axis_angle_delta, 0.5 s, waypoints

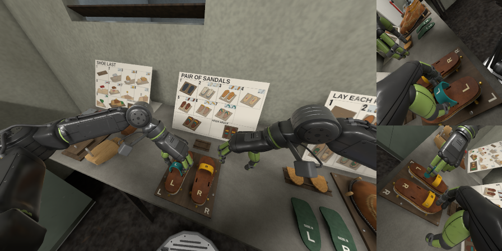R 338 -131 1030, 1 1 -100, 31 95 1, 61, tips 15 8 124, 24 85 125, 7 85 125, -10 40 66, -22 40 59. L 337 65 984, 0 1 -100, 26 96 1, 39, tips 15 -20 124, 24 -74 125, 7 -74 125, -10 -42 56, -22 -42 51. Base. Head 4 42. Camera 106 5 1397, 73 6 -68, 8 -100 0

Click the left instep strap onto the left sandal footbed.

right position: -0.1 0.1 0.0; gripper: 6.1; thumb: 0.0 0.0 0.0; index: 0.0 0.0 0.0; middle: 0.0 0.1 0.0; ring: 0.0 0.0 0.0; little: 0.0 0.0 0.0
left position: -0.2 -0.1 -0.2; rotation: -1.00 -0.05 0.02 0.2; gripper: 2.5; thumb: 0.1 -1.1 -0.2; index: -0.1 0.6 -0.1; middle: 0.0 0.5 -0.1; ring: 0.0 0.1 0.1; little: 0.0 0.0 0.0
base: 0.0 0.0 0.0
